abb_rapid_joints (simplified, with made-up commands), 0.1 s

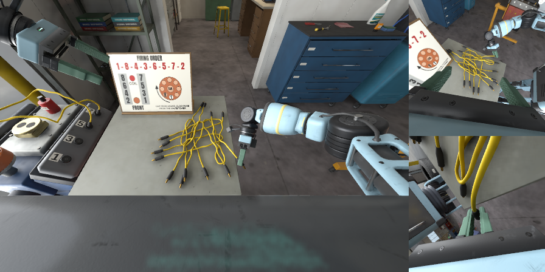R joints 87 25 -107 65 126 -92 -31, 396 -160 869, -71 20 -67, 59 -35 -73, 14. L joints 88 62 -45 95 118 -83 -38, 486 277 1241, 21 -74 -64, -96 -26 -1, 110. Torso joints 497. Base. Head 0 52. Camera 116 0 1415, 62 0 -79, 0 -100 0
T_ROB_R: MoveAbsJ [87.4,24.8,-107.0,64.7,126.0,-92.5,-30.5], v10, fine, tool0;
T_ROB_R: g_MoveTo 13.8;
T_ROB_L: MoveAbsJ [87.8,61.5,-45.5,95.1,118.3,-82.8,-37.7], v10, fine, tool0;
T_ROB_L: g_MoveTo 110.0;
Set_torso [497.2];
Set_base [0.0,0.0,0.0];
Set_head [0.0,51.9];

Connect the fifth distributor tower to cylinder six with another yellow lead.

T_ROB_R: MoveAbsJ [91.4,28.0,-105.3,71.6,127.1,-91.2,-26.7], v300, fine, tool0;
T_ROB_R: g_MoveTo 0.0;
Set_base [0.0,0.2,0.0];
